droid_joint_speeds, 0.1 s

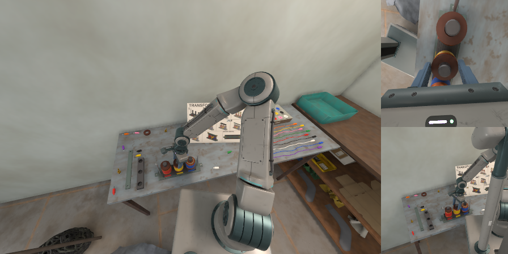R joints 10 49 57 131 -62 32 -30, 328 268 117, -11 17 -98, 83 55 0, 55. Torso joints 601. Base. Head 6 49. Camera 1 158 810, 66 7 -75, 10 -99 0

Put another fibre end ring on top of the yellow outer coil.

[-0.01, 0.01, 0.00, -0.01, 0.00, 0.00, 0.01, 0.40, -0.001, 0.000, 0.000, 0.00, 0.00, 0.00]
